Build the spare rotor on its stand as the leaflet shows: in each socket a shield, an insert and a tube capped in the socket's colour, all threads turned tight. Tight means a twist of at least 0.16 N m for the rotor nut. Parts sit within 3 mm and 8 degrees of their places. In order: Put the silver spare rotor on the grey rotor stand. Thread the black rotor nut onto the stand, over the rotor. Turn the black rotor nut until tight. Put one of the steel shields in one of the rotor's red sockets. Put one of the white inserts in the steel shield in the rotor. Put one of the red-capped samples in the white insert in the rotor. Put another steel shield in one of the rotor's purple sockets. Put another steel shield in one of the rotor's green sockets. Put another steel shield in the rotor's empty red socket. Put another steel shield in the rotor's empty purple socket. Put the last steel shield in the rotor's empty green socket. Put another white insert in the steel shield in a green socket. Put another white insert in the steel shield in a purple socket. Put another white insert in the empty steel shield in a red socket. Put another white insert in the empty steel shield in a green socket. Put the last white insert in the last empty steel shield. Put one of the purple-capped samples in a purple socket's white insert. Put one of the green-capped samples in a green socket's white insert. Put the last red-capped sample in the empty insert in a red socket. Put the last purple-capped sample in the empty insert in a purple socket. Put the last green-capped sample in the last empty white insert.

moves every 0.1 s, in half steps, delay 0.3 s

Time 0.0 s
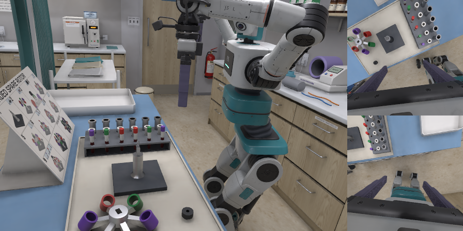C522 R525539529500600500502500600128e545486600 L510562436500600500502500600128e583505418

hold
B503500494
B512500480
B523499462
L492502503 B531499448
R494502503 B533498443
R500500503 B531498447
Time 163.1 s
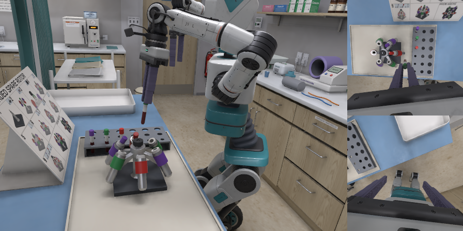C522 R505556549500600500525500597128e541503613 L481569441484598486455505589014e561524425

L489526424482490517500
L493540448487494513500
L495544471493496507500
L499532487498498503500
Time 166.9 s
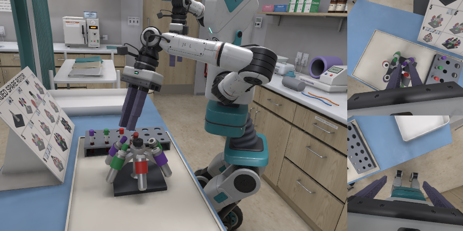C522 R505556549500600500525500597128e541503613 L468583426480594471422502562025e552530421

L481510561523470493500
L479510563520472494500
L479510563520472494500
L482516559520470494500
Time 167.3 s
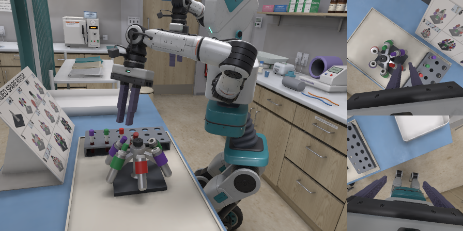C522 R505556549500600500525500597128e541503613 L464586440491598483409499542025e540527424

L484528551520472494500
L490540539515478495500
L494548520508488498500
L498548506503496499500
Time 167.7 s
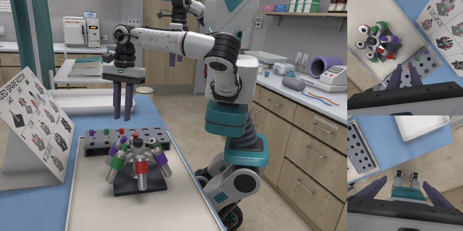C522 R505556549500600500525500597128e541503613 L461589451498600494403499523025e531525428

L500544500
L500532500
hold
L500502500
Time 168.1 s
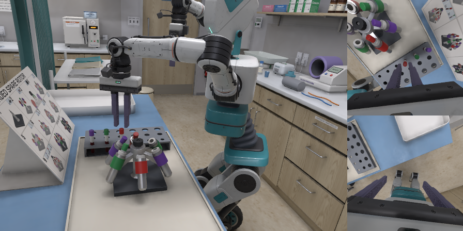C522 R505556549500600500525500597128e541503613 L460599455500600500401500515025e529528427

hold
hold
L500500500500500500475
hold
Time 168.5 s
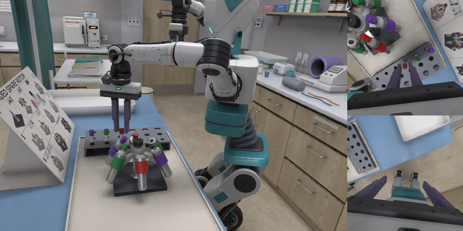C522 R505556549500600500525500597128e541503613 L460602455500600500401500515025e529528426

hold
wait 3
L500488500
L500466500
L501440498
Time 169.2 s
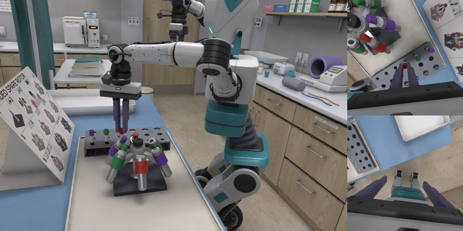C522 R505556549500600500525500597128e541503613 L460602455500600500401500515014e529528426

L501416498
L505404489497498498500
L513404472490496496500
L524418451483492497500
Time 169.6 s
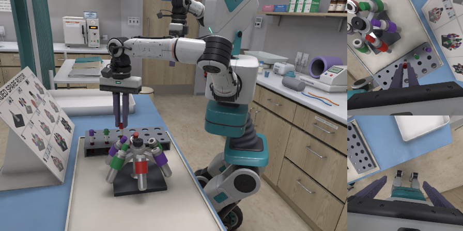C522 R505556549500600500525500597128e541503613 L460589455500600500401500515014e530524429

L533440429474490496500e528466520
L540460414468488494500
L543474409467488493500
L544482407465488492500
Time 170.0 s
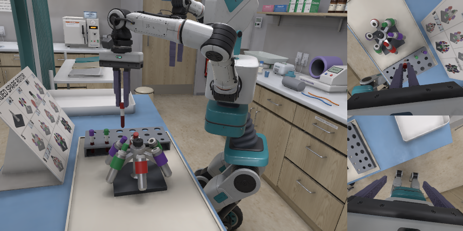C522 R505556549500600500525500597128e541503613 L465572444502599488401503510014e535517433

L544486407464488494500
L539500419468488494500
L533526433474490496500
L523542453483494497500
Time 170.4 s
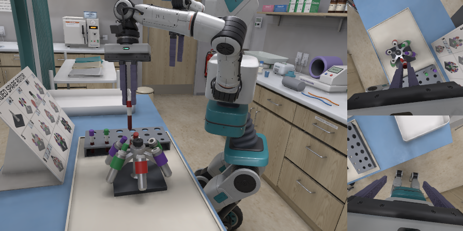C522 R505556549500600500525500597128e541503613 L473567427508594467400509500014e541514434

L513544472489498498500
L506532487
hold
L500504500
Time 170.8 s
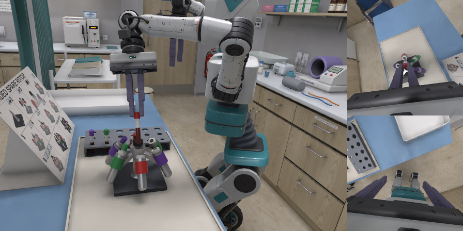C522 R505556549500600500525500597128e541503613 L480574413513587452401511492014e544516431

hold
hold
L501504498
L502508497
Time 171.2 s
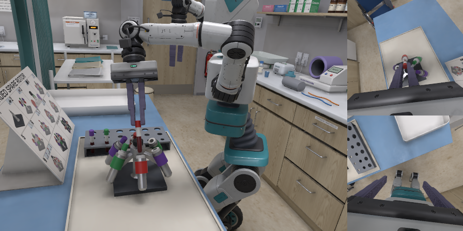C522 R505556549500600500525500597128e541503613 L480576413513586452401511492014e544517431

L504514493
L504520490
L503530483
L506540480498498499500
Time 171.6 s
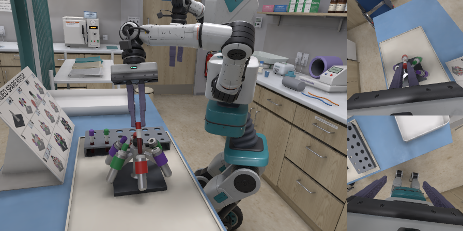C522 R505556549500600500525500597128e541503613 L480578412513586452401511492014e545518430

L508546476496498500500
L506546475
L506536480
L503524488
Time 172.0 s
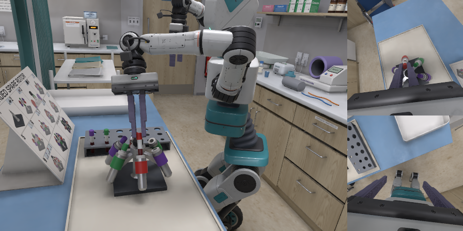C522 R505556549500600500525500597128e541503613 L482587407514586450401511491014e545521427

L502510494498500499500
hold
hold
hold
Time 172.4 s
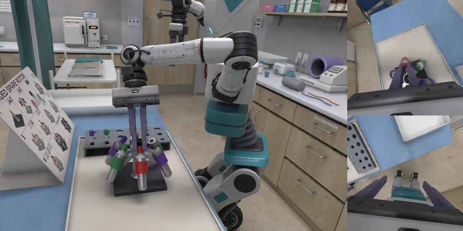C522 R505556549500600500525500597128e541503613 L482592405514585450401511491014e546523425

L501502498500500500511
hold
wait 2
L500500500
hold
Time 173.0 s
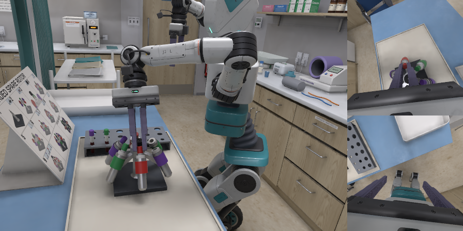C522 R505556549500600500525500597128e541503613 L482592405514585450401511491015e546523425

L498488503
L497470508
L483456523503510499500
L462452542508526498500e487484513
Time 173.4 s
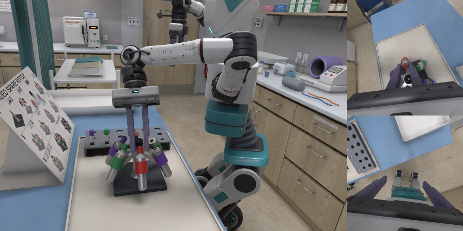C522 R505556549500600500525500597128e541503613 L482592405514585450401511491025e546523426

L440468557512540496500e475492510
L426494565516552493500e465506504
L420514568519558493500e458514499
L418516571520560494500e457514501
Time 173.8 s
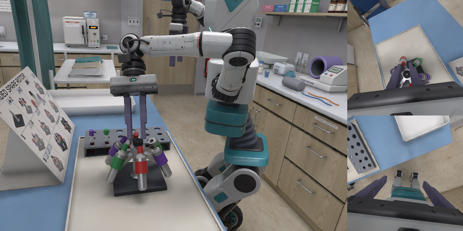C522 R505556549500600500525500597128e541503613 L476582412508587451401512505025e543520428

L419516572520562494500
L419516572519562496500
L419516572519560496500
L421514573519560493500
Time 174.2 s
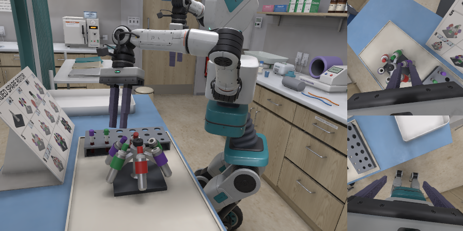C522 R505556549500600500525500597128e541503613 L457585429493594465417514553025e533523429

L431522565517556496500
L447536550514548500500
L469546527511532502500
L484548511505516503500
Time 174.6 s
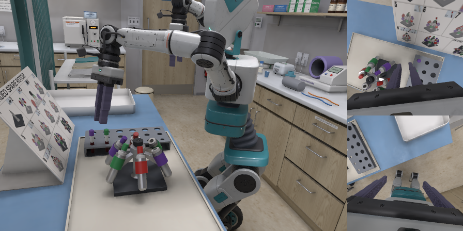C522 R505556549500600500525500597128e541503613 L442587443487597481445509583025e521525433

L494544501
L500540500
L501530498
L498514499500502500500
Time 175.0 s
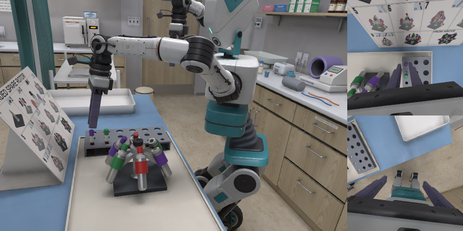C522 R505556549500600500525500597128e541503613 L436597448484598490463504593025e518530431

L500502500
hold
hold
L500500500500498500475
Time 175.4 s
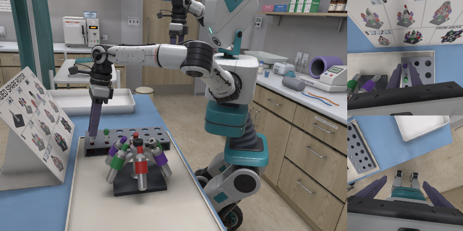C522 R505556549500600500525500597128e541504613 L436602448484598490463504593025e518531431

hold
L500500500500500500500
hold
hold
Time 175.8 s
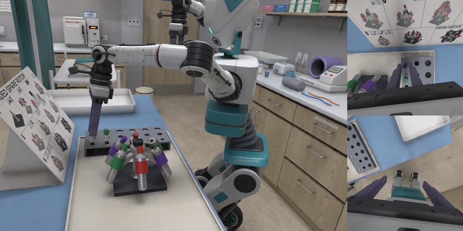C522 R505556549500600500525500597128e541504613 L436602448484598490463504593024e518531431

hold
L500486500
L500462500
L501432498
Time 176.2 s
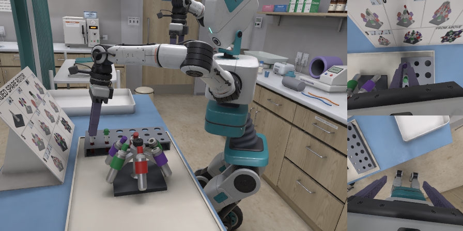C522 R505556549500600500525500597128e541504613 L436602448484598490463504593014e518531430

L502408497
L518402486499502494500
L542412470498506485500
L568436453498508477500
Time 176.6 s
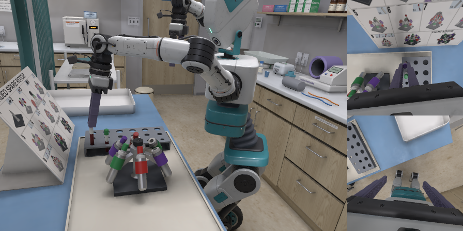C522 R505556549500600500525500597128e541504613 L436588448483598490463503593014e519527433

L584458442495508473500
L594472434495510471500e530490490
L595476432496510469500e534474502
L595476432497510467500e534464514
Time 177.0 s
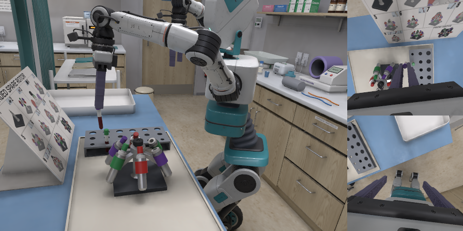C522 R505556549500600500525500597128e541504613 L452573437499599489470511595014e524524432

L595476432497510467500e532460520
L587490437495510471500e530474512
L574516447496508476500e525494497
L552538462497506482500e519498496
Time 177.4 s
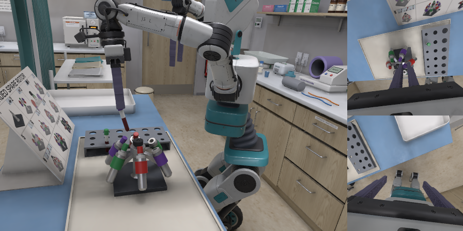C522 R505556549500600500525500597128e541503613 L470568424518597487480517597014e531517434

L530546479499504487500e509500496
L514536490e505502496
Le502504497
L500504500
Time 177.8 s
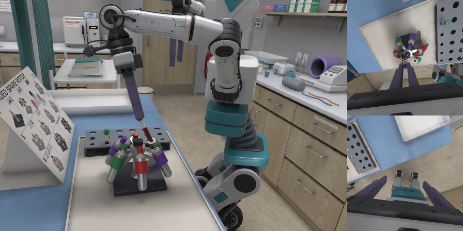C522 R505556549500600500525500597128e541503613 L482575415531594484488521597014e536516433

hold
L500500500
L501502498
L503506499498500499500
L507510500
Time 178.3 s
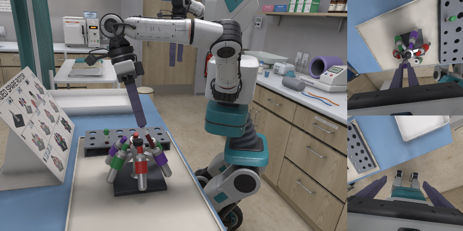C522 R505556549500600500525500597128e541503613 L482576415531594484488521597014e536517433

L510516499
L514524497
L519536496499500497500
L523544493
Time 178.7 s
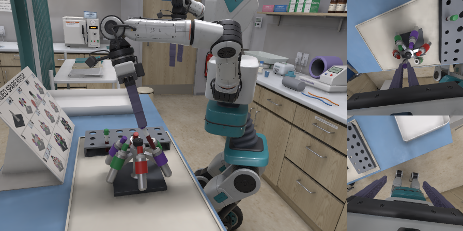C522 R505556549500600500525500597128e541503613 L484578415531593483488522597014e538517432

L526546493499500497500
L522540495499500497500
L515530495
L508518498
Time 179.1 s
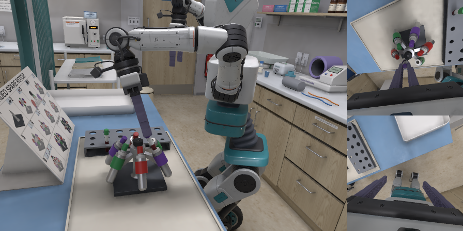C522 R505556549500600500525500597128e541504613 L488586413532593482488522597014e542521428

hold
L502502501501500498500
hold
hold
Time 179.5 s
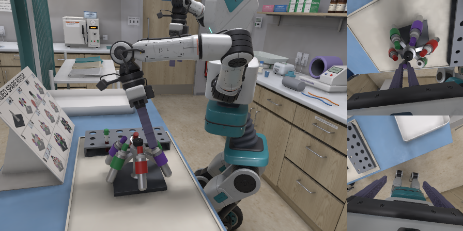C522 R505556549500600500525500597128e541503613 L491591413533593482488523597014e543522427

L501502498500500500511
hold
hold
hold
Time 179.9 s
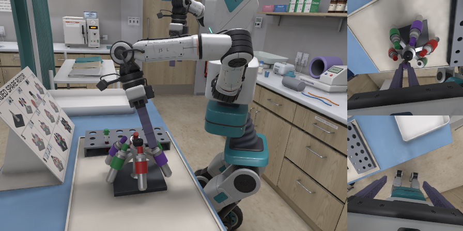C522 R505556549500600500525500597128e541503613 L491591413533593482488523597014e543522427

L500500500
hold
L496488502
L491466504e491484514
L476454516500494504500e486478519
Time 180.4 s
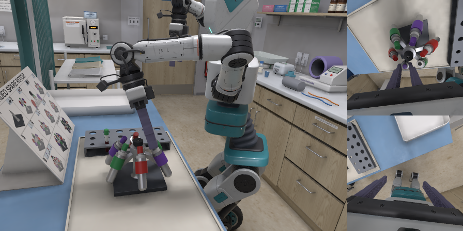C522 R505556549500600500525500597128e541503613 L491592413534592482488523597025e543522427

L453456537500486512500e477480521
L438472553500480519500e476484520
L434496560500476523500e478488517
L433510562498472525500e482490514
